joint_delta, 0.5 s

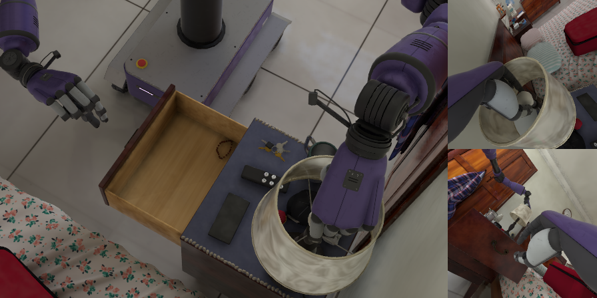R joints 35 27 -45 82 140 -49 -108, 708 14 147, 17 84 -51, -1 51 86, 13, tips 26 54 218, 37 110 219, 3 76 130, -17 70 116, -37 69 104. L joints 135 73 -108 83 85 -74 19, 814 786 582, -2 2 -100, -98 -17 1, 29, tips 27 -45 218, 26 -122 219, 11 -79 110, -17 -75 98, -39 -73 89. Torso joints 280. Camera 1349 753 1901, -39 -17 -90, -49 87 5

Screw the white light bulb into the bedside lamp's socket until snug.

R500499500500500500500501t500500500i499501500m500500499r500500500l500500500 L452495548398683512153486t500501500i500499500m500500500r499500499l500500501
